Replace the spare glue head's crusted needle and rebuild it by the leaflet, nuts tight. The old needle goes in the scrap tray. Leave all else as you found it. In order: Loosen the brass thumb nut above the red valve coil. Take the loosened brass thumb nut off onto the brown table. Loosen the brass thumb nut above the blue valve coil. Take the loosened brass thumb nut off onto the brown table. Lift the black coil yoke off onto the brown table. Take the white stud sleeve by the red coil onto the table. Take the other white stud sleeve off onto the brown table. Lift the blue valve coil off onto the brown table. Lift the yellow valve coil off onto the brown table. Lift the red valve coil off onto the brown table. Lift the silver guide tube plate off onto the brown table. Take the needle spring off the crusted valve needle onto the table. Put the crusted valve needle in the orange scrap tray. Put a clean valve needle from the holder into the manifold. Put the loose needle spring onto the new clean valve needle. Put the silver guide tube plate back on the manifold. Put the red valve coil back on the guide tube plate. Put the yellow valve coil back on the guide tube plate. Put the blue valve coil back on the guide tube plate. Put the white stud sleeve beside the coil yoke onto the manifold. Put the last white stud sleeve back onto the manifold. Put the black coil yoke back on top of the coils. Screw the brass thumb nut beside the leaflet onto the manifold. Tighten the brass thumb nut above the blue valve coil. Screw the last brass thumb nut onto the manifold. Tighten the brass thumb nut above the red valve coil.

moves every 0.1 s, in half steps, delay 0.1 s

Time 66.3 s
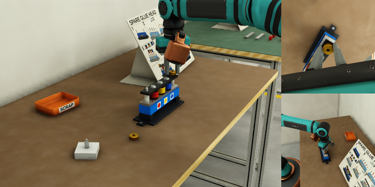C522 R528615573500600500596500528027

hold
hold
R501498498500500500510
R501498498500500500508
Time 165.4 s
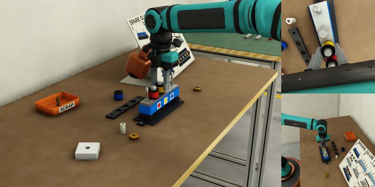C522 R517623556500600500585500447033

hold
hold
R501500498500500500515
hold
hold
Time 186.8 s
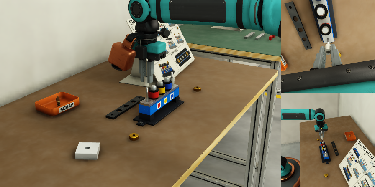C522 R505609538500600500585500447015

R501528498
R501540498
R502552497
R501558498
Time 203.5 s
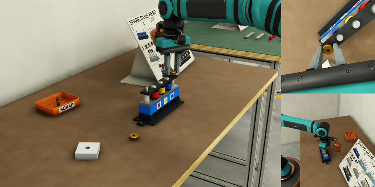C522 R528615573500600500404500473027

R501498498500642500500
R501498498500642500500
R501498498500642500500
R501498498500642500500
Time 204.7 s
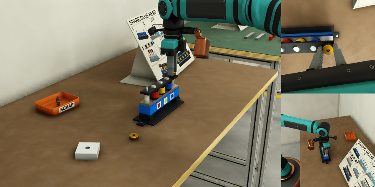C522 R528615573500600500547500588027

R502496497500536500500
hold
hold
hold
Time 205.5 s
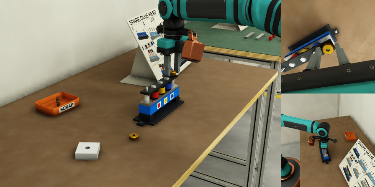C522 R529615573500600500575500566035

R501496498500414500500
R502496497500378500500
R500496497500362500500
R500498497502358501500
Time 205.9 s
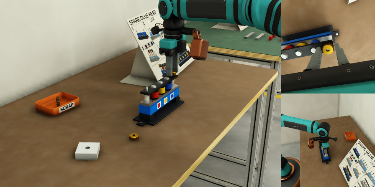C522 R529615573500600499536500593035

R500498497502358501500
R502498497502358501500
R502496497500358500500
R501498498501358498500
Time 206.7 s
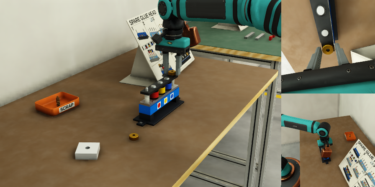C522 R528616574500600499405500530035

R501496496502358501500
R501498498500358500500
R501498498500358500500
R501498498500358500500
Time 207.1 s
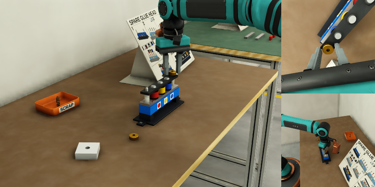C522 R528615573500600500413500451035

R502496497499360502500
R502496497499360502500
R502496497500358500500
R501498498500358500500
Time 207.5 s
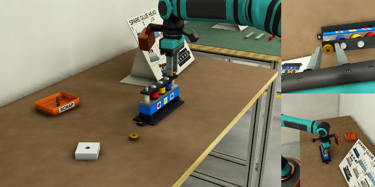C522 R529615573500600500465500406035

R500498497500358500500
R501498498500358500500
R501498498500358500500
R501496498500358500500
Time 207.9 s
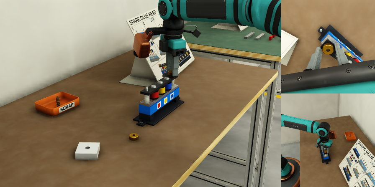C522 R529615573500600500554500416035

R501498498500358500500
R500498497498358499500
R502498497498358499500
R500496497498372499500
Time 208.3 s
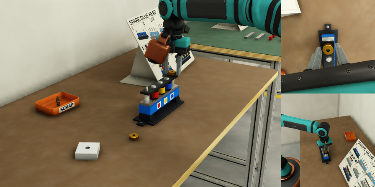C522 R529615573500600500598500481035

R501496498500404500500
R501496498500442500465
R502498497500474500500
R502498497500490500500
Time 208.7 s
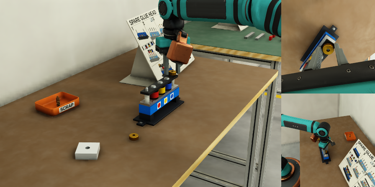C522 R528615574500600500594500534027

hold
R502498497500516500500
R502498497500558500500
R502498497500602500500
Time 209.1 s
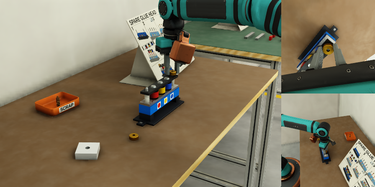C522 R528615574500600500594500533027

R502498497500630500500
R502498497500640500500
R502498497500642500500
R502498497500642500500
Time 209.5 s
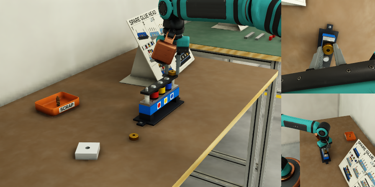C522 R529615574500600500596500473027

R501498496500640500500
R501498496500640500500
R500498497500640500500
R500498497500640500500
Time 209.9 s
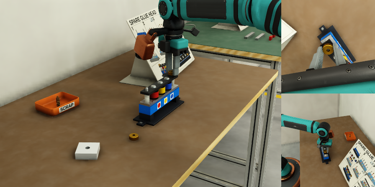C522 R529615573500600500538500407027

R501498498500640500500
R501498498500640500500
R501498498500640500500
R501498498500640500500
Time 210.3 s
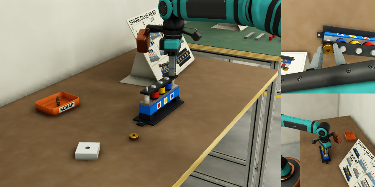C522 R529615573500600500460500409027

R501498498500640500500
R501498498500640500500
R501498498500640500500
R501498498500640500500
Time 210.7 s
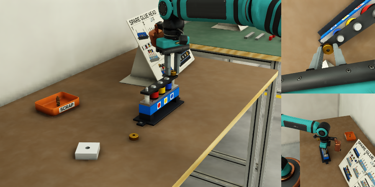C522 R529615573500600500406500466027

R501498498500640500500
R501498498500640500500
R501498498500640500500
R501498498500640500500
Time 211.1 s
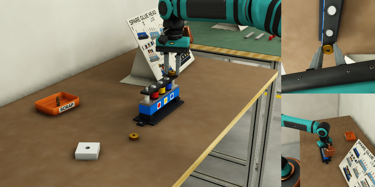C522 R528616573500600500410500544027

R501498498500640500500
R501498498500640500500
R501498498500640500500
R501498498500640500500
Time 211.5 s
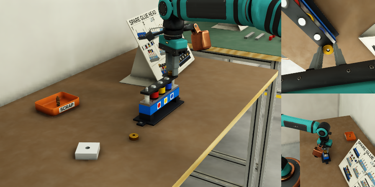C522 R528616573500600500469500595027

R502498497500640500500
R502498497500642500500
R502498497500636500500
R502498497500600500500
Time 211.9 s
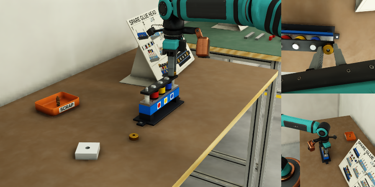C522 R528616573500600500538500592027

R502498497500556500500
hold
hold
hold
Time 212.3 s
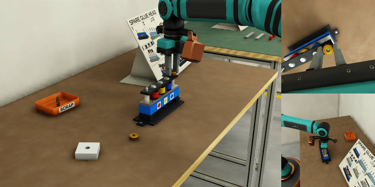C522 R528616574500600500575500567027

hold
R502498497500498500510
R502498497500498500508
hold
R501498498500500500500
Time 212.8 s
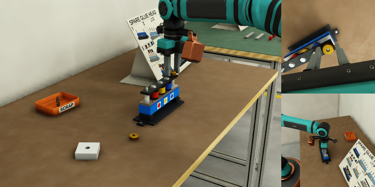C522 R529616573500600500574500567035

R501498498500480500500
R501496498500438500500
R501496498500394500500
R501496498500368500500
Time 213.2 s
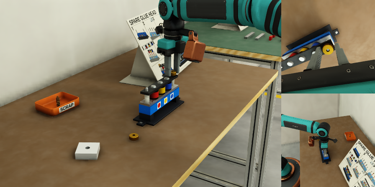C522 R529616573500600500561500579035

R501498496500360500500
R501498496500358500500
R501498496502358501500
R501496498502358501500
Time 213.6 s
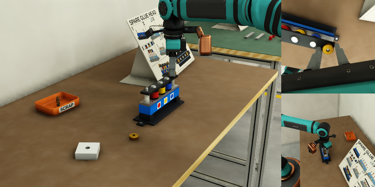C522 R528616573500600499486501599035

R501496498502358501500
R501496498503358500500
R502498497503358500500
R502498497502358501500
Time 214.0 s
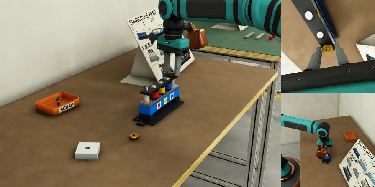C522 R528616574500600500418500558035

R502498497500358500500
R501498498500358500500
R501498498500358500500
R500496497500358500500
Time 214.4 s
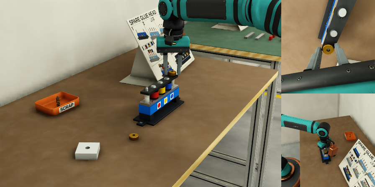C522 R529616574500600500402500480035

R502496497500358500500
R502496497500358500500
R502498497499358502500
R501498498499360502500
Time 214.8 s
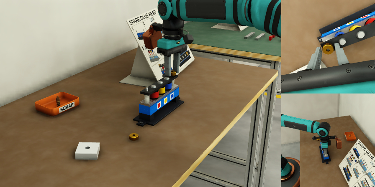C522 R529616573501600500439500421035

R501498498499360502500
R501498498500358500500
R501496498500358500500
R500496497500358500500
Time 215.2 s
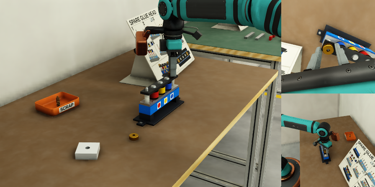C522 R529616573500600500515500401035

R500496497499358502500
R502498497499358502500
R502498497500358500500
R501498498500358500500
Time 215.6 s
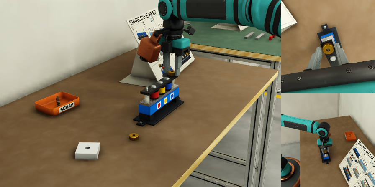C522 R529616573500600500588500453035

R501498498500360500500
R501498498500388500500
R501498498500422500465
R501496496501460498500
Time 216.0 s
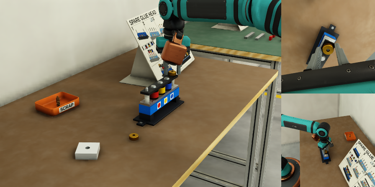C522 R529616573499600500597501525035

hold
R502496497
R502496497500502500500
R502496497500536500500
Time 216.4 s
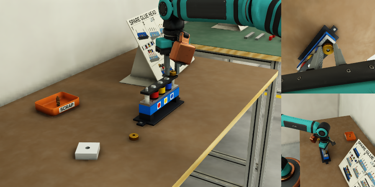C522 R528616573500600500593500536026

R502496497500580500500
R502496497500618500500
R502496497500636500500
R502496497500640500500
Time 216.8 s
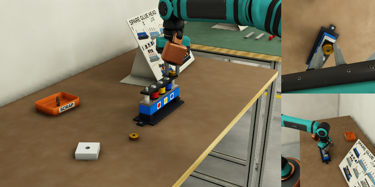C522 R528616573500600500600500493026

R502496497500642500500
R501496498500642500500
R501496498500642500500
R501496498500642500500
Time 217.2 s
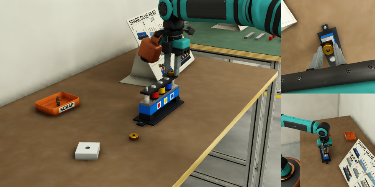C522 R528616573500600500572500430026

R501496498500640500500
R501496498500640500500
R501496498500640500500
R501496498500640500500
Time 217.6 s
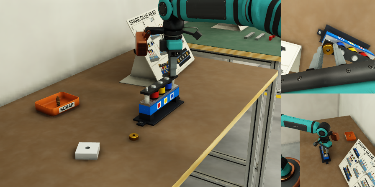C522 R529616573500600500499500400026

R501496498500640500500
R501496498500640500500
R501496498500640500500
R501496498500640500500
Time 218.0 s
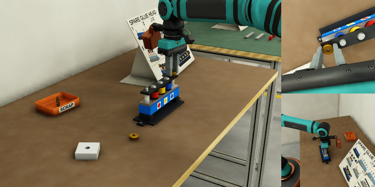C522 R529616573500600500421500439026

R501496498502640501500
R501496498500640500500
R501496498500640500500
R501496498501640498500
